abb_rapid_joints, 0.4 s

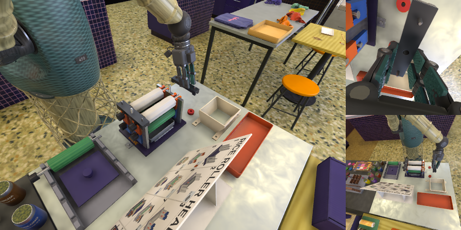R joints 137 -2 49 105 -64 -50 96, 670 158 986, 30 -7 -95, 21 98 -1, 30. Torso joints 582. Base. Camera 914 -417 1432, -32 60 -73, 86 51 5
MoveAbsJ [137.0,-1.8,48.7,104.9,-63.6,-50.2,96.3], vmax, fine, tool0;
g_MoveTo 29.6;
Set_torso [581.6];
Set_base [0.0,0.0,0.0];

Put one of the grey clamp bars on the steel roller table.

MoveAbsJ [132.0,-8.8,46.9,100.6,-65.9,-46.7,100.6], vmax, fine, tool0;
g_MoveTo 0.3;
